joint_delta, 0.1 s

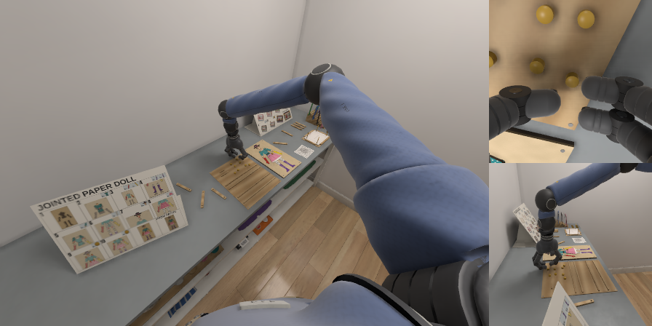R joints 96 20 -120 76 -67 1 103, 926 -157 21, 12 -13 -98, 70 71 -1, 16, tips 0 -20 159, 15 18 160, -15 18 160. Torso joints 717. Base. Camera 139 -23 732, 70 -16 -69, -22 -97 0

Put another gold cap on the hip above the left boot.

R496499500497503498498501t500500500i500500500m500500500 B500500500
